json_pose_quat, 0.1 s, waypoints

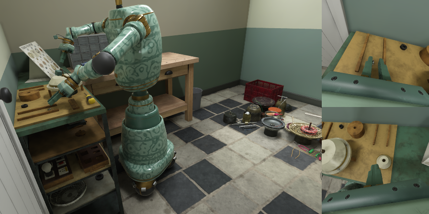R 431 -301 988, 52 24 -82, 42 -91 0, 0. L 542 152 872, 83 5 -55, 6 -100 1, 18. Base. Camera 487 1223 1237, -42 -80 -42, -87 49 -5
{"right": {"position": [0.431, -0.301, 0.988], "rotation": [0.063, -0.931, -0.206, -0.294], "gripper": 0.000}, "left": {"position": [0.542, 0.152, 0.872], "rotation": [0.011, -0.880, -0.027, -0.475], "gripper": 0.018}, "base": [0.000, 0.000, 0.000]}

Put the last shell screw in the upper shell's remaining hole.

{"right": {"rotation": [0.061, -0.933, -0.201, -0.293]}, "left": {"position": [0.542, 0.155, 0.870], "rotation": [0.012, -0.879, -0.026, -0.477]}}
